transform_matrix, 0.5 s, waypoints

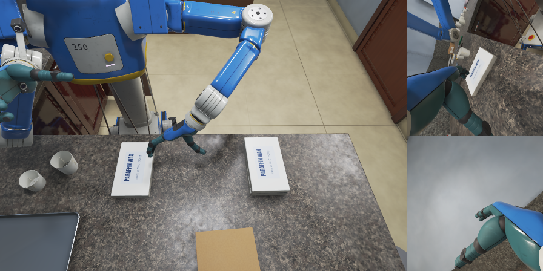R 539 32 1272, 50 85 17, 80 -53 28, 96, tips 15 -12 123, 21 106 124, 4 106 125. L 481 235 883, 41 -6 -91, 15 99 0, 96, tips 15 36 106, 21 -130 107, 5 -131 108. Camera 847 253 1558, -54 10 -84, 16 99 1
right matrix: -0.328 0.803 0.499 0.539 0.002 -0.527 0.850 0.032 0.945 0.280 0.171 1.272; gripper: 0.096; thumb: 0.015 -0.012 0.123; index: 0.021 0.106 0.124; middle: 0.004 0.106 0.125
left matrix: -0.899 0.146 0.414 0.481 0.134 0.989 -0.057 0.235 -0.418 0.004 -0.909 0.883; gripper: 0.096; thumb: 0.015 0.036 0.106; index: 0.021 -0.130 0.107; middle: 0.005 -0.131 0.108

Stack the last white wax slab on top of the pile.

right matrix: -0.329 0.802 0.498 0.539 0.001 -0.527 0.850 0.032 0.944 0.280 0.172 1.271
left matrix: -0.898 0.143 0.417 0.457 0.129 0.990 -0.060 0.099 -0.421 0.000 -0.907 0.861; thumb: 0.015 0.037 0.106
